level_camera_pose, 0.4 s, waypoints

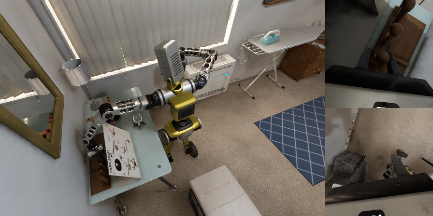R 123 996 1352, 0 100 0, 89 0 -45, 64. L -535 1129 457, 28 87 -41, -82 0 -58, 40. Base. Camera 1947, -5 76 64, 100 7 0
R531749588500600500589500455064 L366782364528587459418500442040 B500500500

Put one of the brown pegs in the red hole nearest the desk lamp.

L366782364528587459418500442000
